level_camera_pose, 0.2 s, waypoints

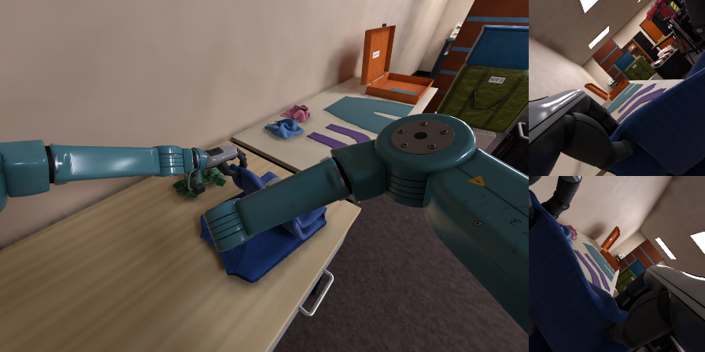R 51 392 351, 37 87 33, 47 -48 74, 8, tips 8 35 124, 20 57 125, 4 60 125. L -76 392 492, 36 87 33, -65 49 -59, 6, tips 22 -38 124, 18 -60 125, 4 -57 124. Base. Head 0 40. Camera 1343, 0 64 77, 100 0 0
R513598338537587533547452574008t500500500i500500500m500500500 L481598373536587533435549441006t500500500i500500500m500500500 B500500500 E500500

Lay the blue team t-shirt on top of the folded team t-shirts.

R507607333536587532547453575000t510528488i500485494m501491496 L475607368535588532435548441000t497476489i502517493m500505497 B500500501
